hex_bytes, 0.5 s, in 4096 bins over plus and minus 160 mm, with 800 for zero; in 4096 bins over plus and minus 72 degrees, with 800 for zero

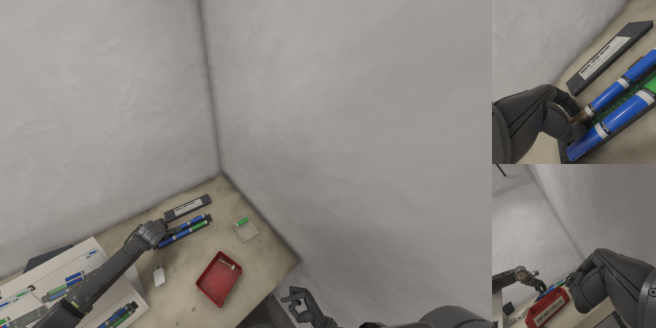R 111 618 96, -98 8 16, 12 -34 93, 0, tips 17 37 68, 15 37 103, 5 36 63, -8 34 56, -19 33 50. L -341 686 325, 0 100 0, 51 0 -86, 23, tips 13 -22 104, 20 -58 105, 5 -57 106, -8 -34 56, -18 -32 50. Base. Camera 703, 0 67 75, 100 0 0

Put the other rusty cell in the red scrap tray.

800800800800800800FFF800800800800800800800800800800800800800800800800800800800800800F6D8007C380080184E80180182C7FC800800800800800800800800800
